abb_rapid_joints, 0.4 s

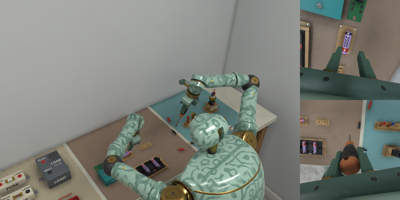R joints 151 54 -108 121 -104 106 -159, 453 -231 276, 29 1 -96, 14 -99 4, 33. L joints 100 14 -85 81 -144 111 114, 600 46 82, 24 6 -97, 96 -12 23, 36. Torso joints 227. Base. Camera -365 853 1373, 56 -56 -61, -70 -72 2
T_ROB_R: MoveAbsJ [151.4,54.0,-108.1,120.6,-103.7,106.0,-158.8], vmax, fine, tool0;
T_ROB_R: g_MoveTo 32.8;
T_ROB_L: MoveAbsJ [99.8,13.8,-85.3,81.2,-144.1,110.9,114.2], vmax, fine, tool0;
T_ROB_L: g_MoveTo 35.8;
Set_torso [227.2];
Set_base [0.0,0.0,0.0];

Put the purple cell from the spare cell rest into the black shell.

T_ROB_R: g_MoveTo 0.0;
T_ROB_L: MoveAbsJ [99.3,13.7,-85.3,81.2,-144.3,110.3,114.4], vmax, fine, tool0;
Set_base [-0.1,0.0,0.0];
